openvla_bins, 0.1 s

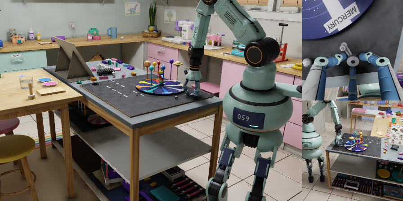R 251 -39 1752, -2 94 33, 100 3 -4, 38, tips 0 -27 147, 23 13 146, -23 14 147. Base. Camera 1331, 2 -94 -34

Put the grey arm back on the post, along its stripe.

128 128 128 128 128 128 64 128 130 128 126 127 128 130 127 128 128 128 128
